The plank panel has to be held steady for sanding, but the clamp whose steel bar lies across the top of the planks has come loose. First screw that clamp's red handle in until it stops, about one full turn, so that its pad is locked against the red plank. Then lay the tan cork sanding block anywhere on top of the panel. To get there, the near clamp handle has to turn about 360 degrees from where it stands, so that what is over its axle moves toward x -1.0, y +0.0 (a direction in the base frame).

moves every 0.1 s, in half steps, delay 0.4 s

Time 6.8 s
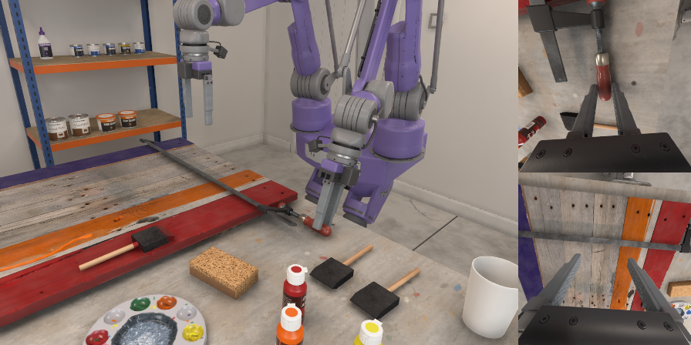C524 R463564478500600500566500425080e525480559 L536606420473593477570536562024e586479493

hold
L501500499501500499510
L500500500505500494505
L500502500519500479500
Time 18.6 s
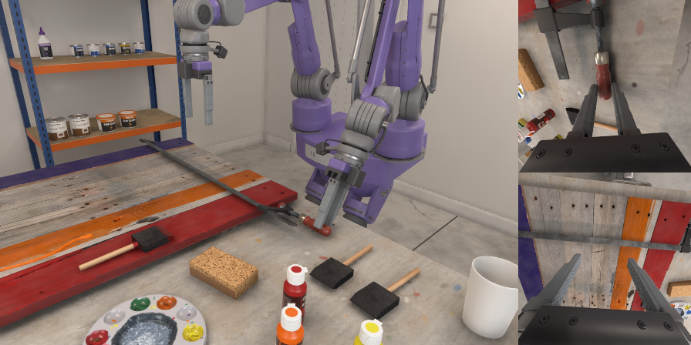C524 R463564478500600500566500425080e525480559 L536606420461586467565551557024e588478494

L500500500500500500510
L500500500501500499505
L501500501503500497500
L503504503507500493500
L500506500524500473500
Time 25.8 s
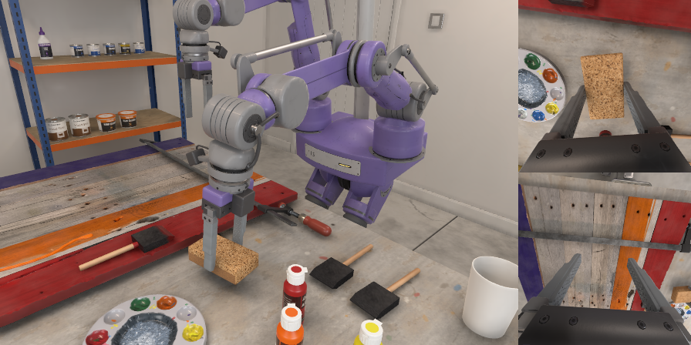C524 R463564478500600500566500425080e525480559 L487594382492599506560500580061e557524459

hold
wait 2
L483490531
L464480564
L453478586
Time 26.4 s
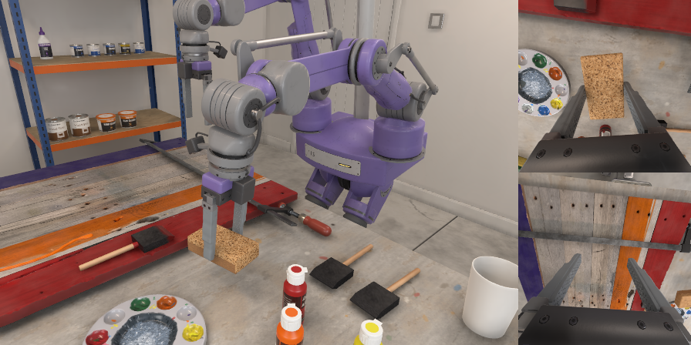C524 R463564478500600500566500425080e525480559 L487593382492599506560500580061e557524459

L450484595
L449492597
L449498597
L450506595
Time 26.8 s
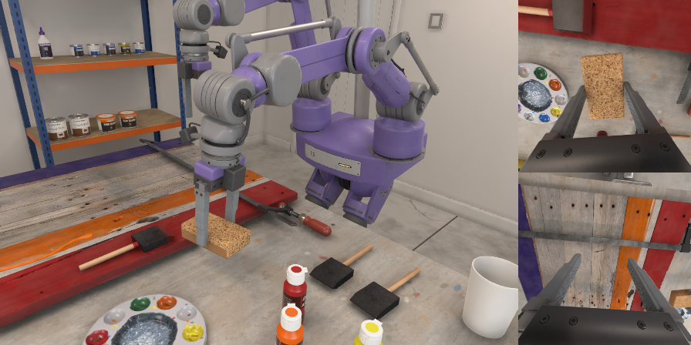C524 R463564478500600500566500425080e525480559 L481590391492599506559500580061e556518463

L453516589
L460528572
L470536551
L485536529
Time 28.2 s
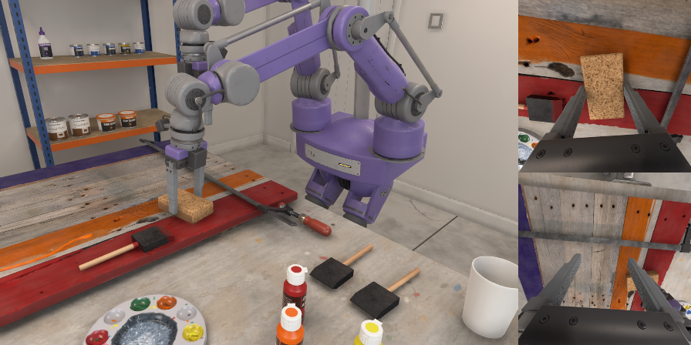C524 R463564478500600500566500425080e525480559 L462598428492599506560500580061e550507480

L503478497
L504456498
L505430497
L507412495
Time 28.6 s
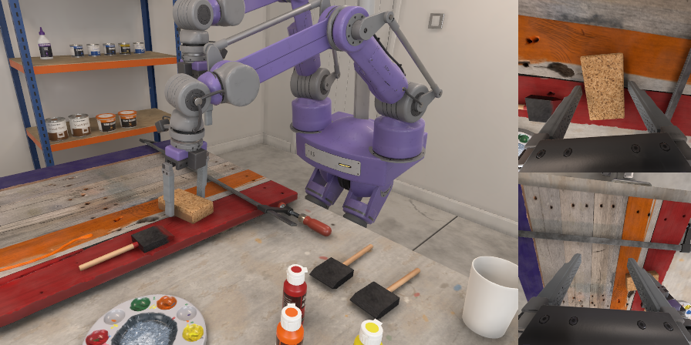C524 R463564478500600500566500425080e525480559 L462598428492599506559500580080e550507480

L508412494
L507426495
L503458497
L501486499
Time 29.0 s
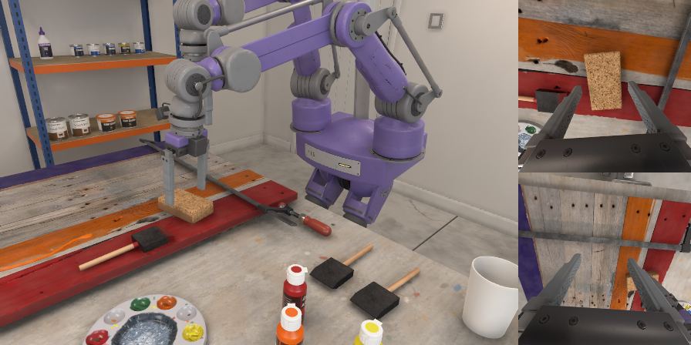C524 R463564478500600500566500425080e525480559 L463589428492599506560500580080e552504481

hold
hold
hold
hold
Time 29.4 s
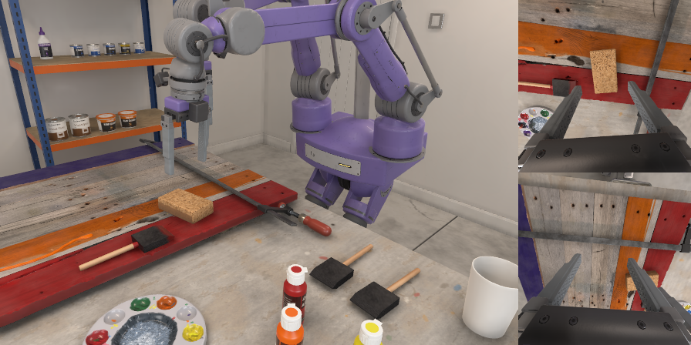C524 R463564478500600500566500425080e525480559 L464573427492599506560500580080e554501482

hold
hold
hold
hold
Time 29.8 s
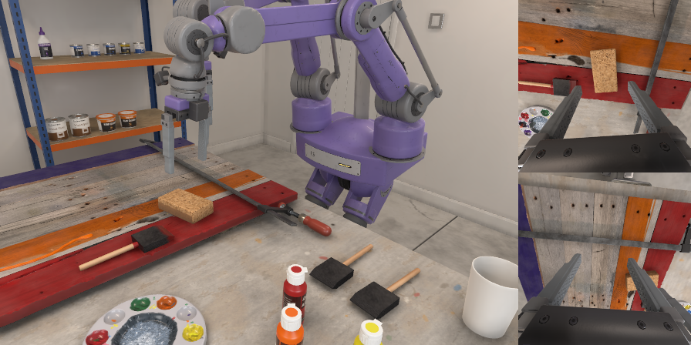C524 R463564478500600500566500425080e525480559 L464573427492599506560500580080e555501482

hold
hold
hold
hold
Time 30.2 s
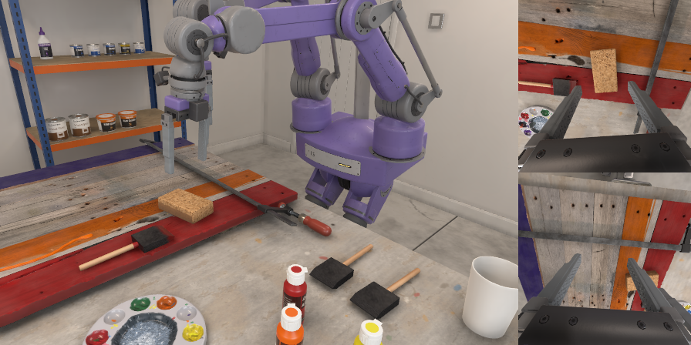C524 R463564478500600500566500425080e525480559 L464573427492599506560500580080e555501482

hold
hold
hold
hold
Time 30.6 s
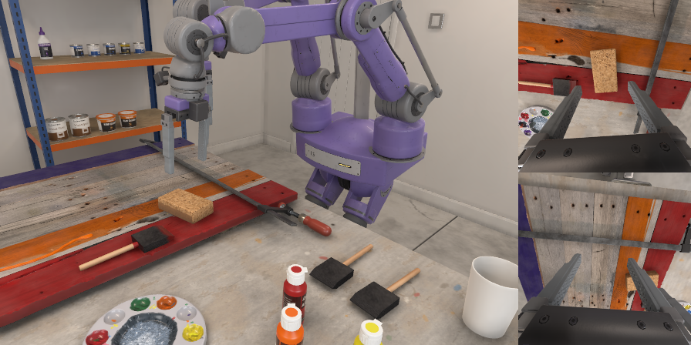C524 R463564478500600500566500425080e525480559 L464573427492599506560500580080e555501482

hold
hold
hold
hold
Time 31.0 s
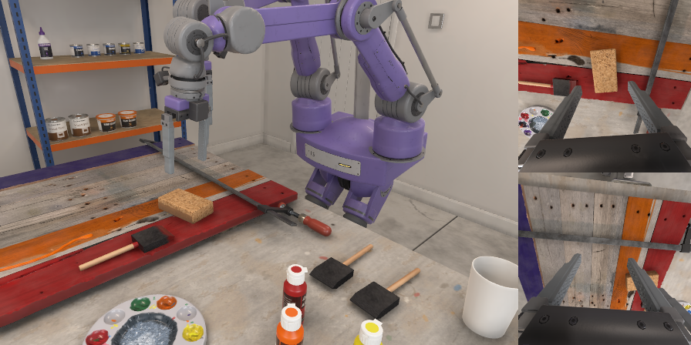C524 R463564478500600500566500425080e525480559 L464573427492599506560500580080e555501482

done
